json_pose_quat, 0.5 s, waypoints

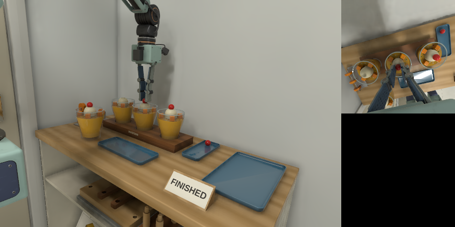R 577 123 155, 0 0 -100, 1 -100 0, 18. Base. Camera -2 -445 298, 77 59 -25, 62 -78 6
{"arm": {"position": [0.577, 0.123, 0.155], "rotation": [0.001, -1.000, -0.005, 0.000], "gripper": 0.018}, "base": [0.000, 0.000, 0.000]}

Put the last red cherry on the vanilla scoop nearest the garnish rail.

{"arm": {"position": [0.578, 0.122, 0.157], "rotation": [0.000, -1.000, -0.005, -0.004], "gripper": 0.033}}
